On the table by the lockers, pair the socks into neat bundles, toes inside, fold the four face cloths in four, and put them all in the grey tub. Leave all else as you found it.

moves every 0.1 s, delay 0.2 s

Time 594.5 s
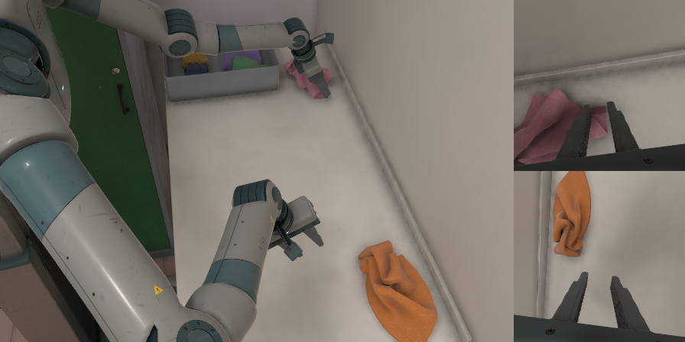C547 R524723402541588526414546480040e472640307 L553752573542589516519509402029e445673538

hold
hold
hold
hold
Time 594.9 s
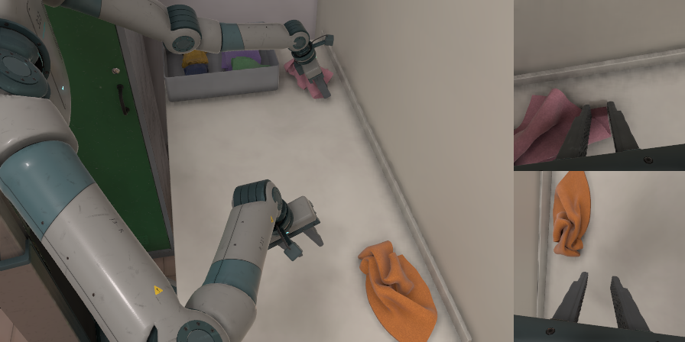C547 R524723402541588526414546480040e472640307 L554754575543589516518509402029e447671538

L499500501
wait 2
L498500500500500500496
L498501501
L498501502500500500497
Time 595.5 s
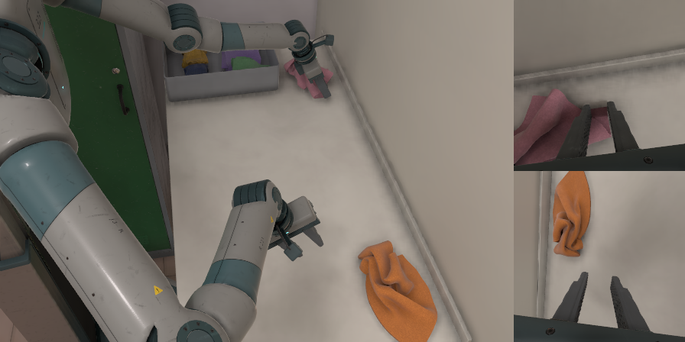C547 R524723402541588526414546480040e472640307 L554754575543589516518509402029e447670538

L498500503
L498500503500500500496
L497500503
L497500503500500500496
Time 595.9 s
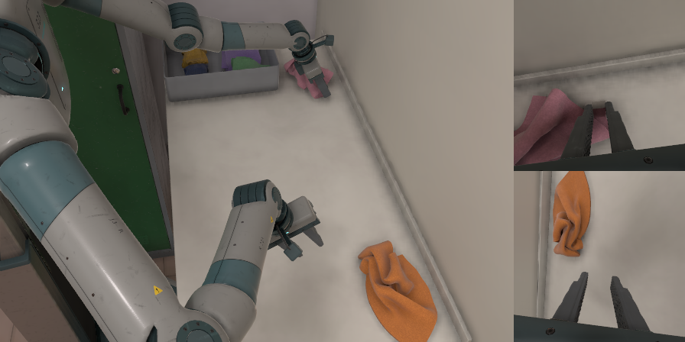C547 R524723402541588526414546480040e472640307 L554754576543589516518509402018e448669538

L497501504
L497501504500499500493
L497501505500499500493
L496501504500500500495
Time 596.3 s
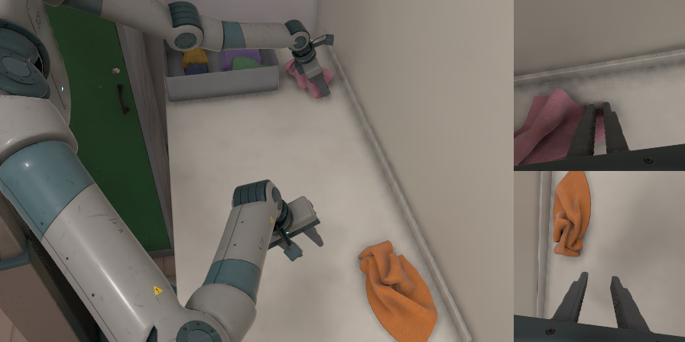C547 R524723402541588526414546480040e472640307 L554754577543589516518509402004e449668539

L496501504
hold
hold
L497502502
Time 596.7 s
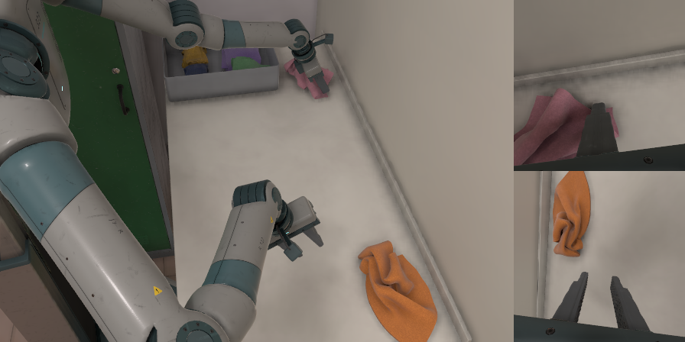C547 R524723402541588526414546480040e472640307 L554754578543589516518509402000e449668539

hold
hold
hold
hold
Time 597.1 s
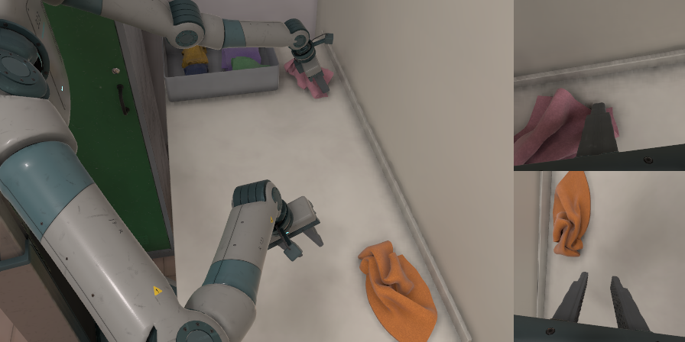C547 R524723402541588526414546480040e472640307 L554754578543589516518509402000e449667539

L496496497500499501500
L495491493501499502500
L495492486
L496494481
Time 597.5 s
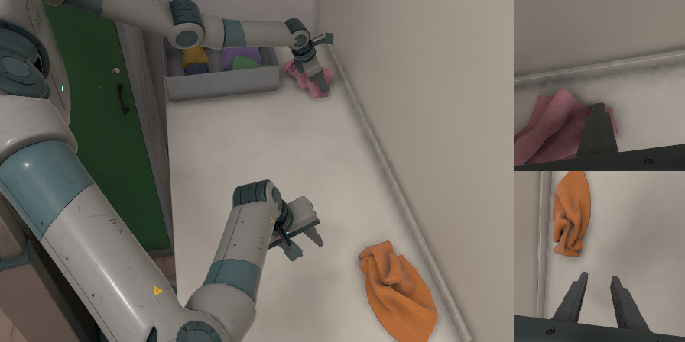C547 R524723402541588526414546480040e472640307 L554754578542589517519509402000e449668539

L497501484
L498505491
L498506496
hold
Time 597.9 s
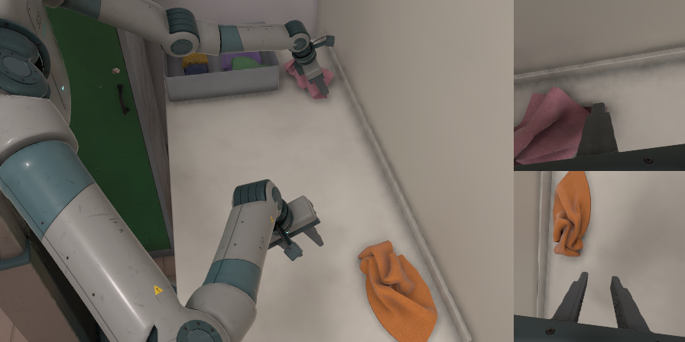C547 R524723402541588526414546480040e472640307 L553753573541589518519511402000e445673537

hold
hold
hold
hold
L498500503500500500510
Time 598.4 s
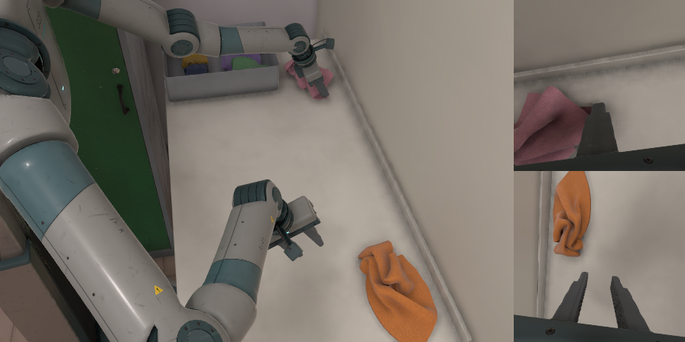C547 R524723402541588526414546480040e472640307 L553754572541589518519511402000e446673537

L497500505500500500524
L496499508
L496500509500500500507
L496500509
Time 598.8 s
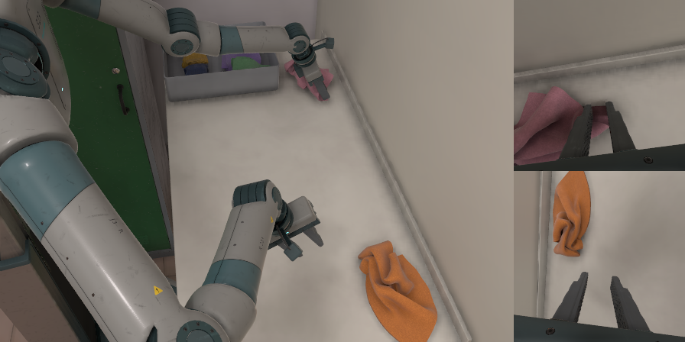C547 R524723402541588526414546480040e472640307 L553754573541589518519511402024e446672537

L496500507
hold
hold
hold
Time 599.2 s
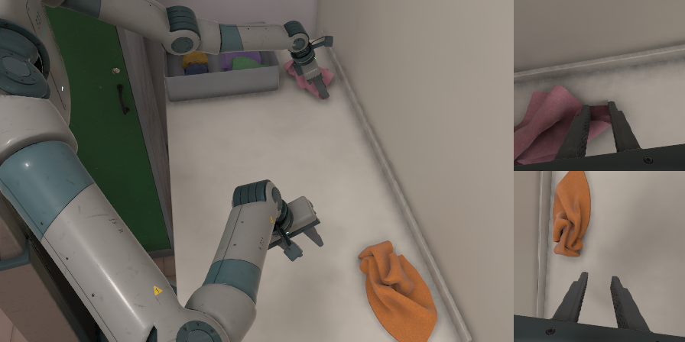C547 R524723402541588526414546480040e472640307 L552754575541589518519510402031e446672538

L498500502
hold
hold
hold
hold
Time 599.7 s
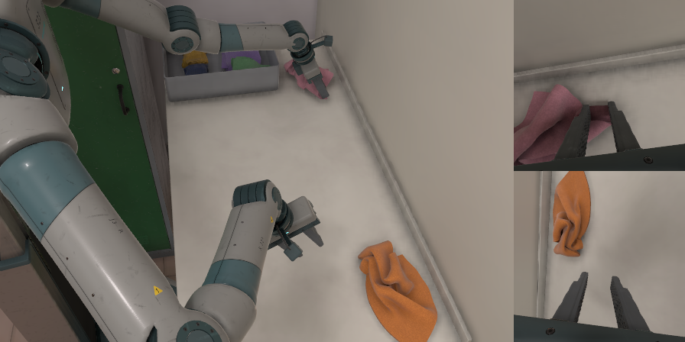C547 R524723402541588526414546480040e472640307 L552754576541589518519510402031e446671538

L498501501
L498501502500500500496
L497501503
L497501504500500500490
L497501505
L497500505500500500497
L497501505
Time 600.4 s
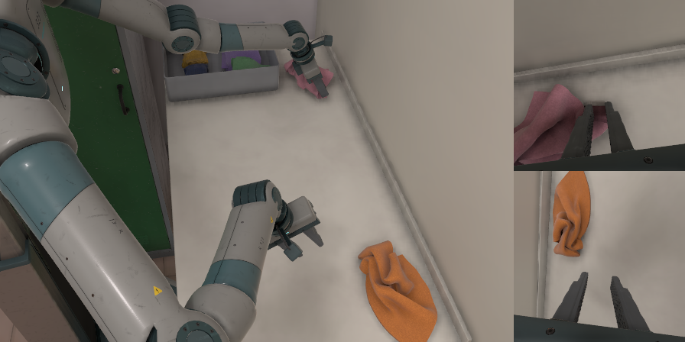C547 R524723402541588526414546480040e472640307 L552754576541589517519510402021e446671539

L497501504501500500495
L497501504
L496500505501500500493
L496501506500500500493
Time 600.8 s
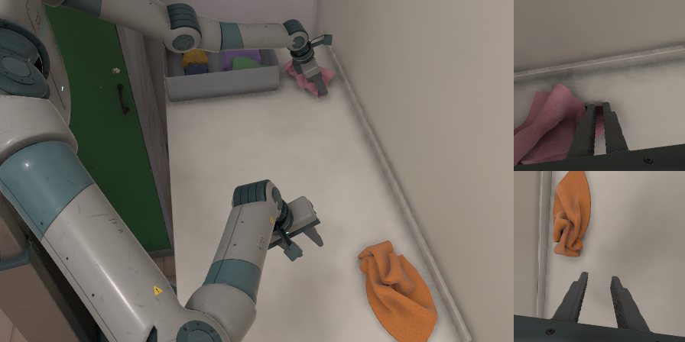C547 R524723402541588526414546480040e472640307 L552755577542589517519510402013e447670539

L496501506500500500495
hold
L497501503
hold
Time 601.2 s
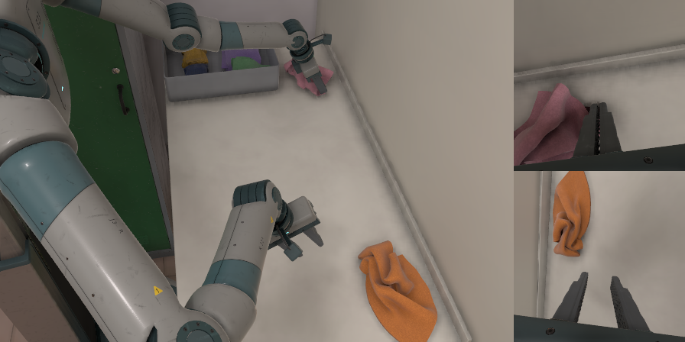C547 R524723402541588526414546480040e472640307 L552755579542589517519510402002e447670540

hold
hold
L498501499500500500511
L499501496500500500522
L499500493
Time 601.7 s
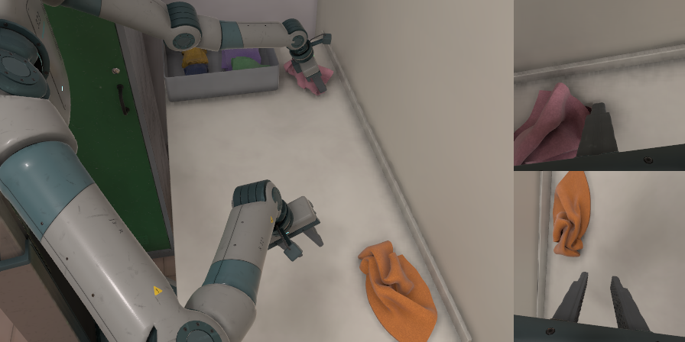C547 R524723402541588526414546480040e472640307 L552755579542589518519510402000e447670540

L499501491500500501510
L499501491
L499501492499500500500
L499502494494501498500
